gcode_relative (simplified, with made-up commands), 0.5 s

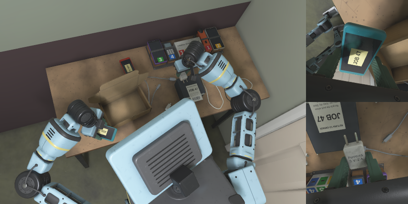R 625 -251 139, 3 0 -100, -7 100 0, 33. L 464 191 132, -19 -28 -94, 82 -57 1, 60. Base. Camera 153 213 1302, 30 -22 -93, -32 -94 12

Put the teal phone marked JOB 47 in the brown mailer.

T1 G91 G1 X-3.8 Y57.6 Z2.8 A1.7 B0.7 C1.8 S26.2
T2 G91 G1 X35.1 Y-44.9 Z-13.0 A0.8 B-0.3 C17.1 S49.9
M100 (base) -0.3 -0.1 0.0
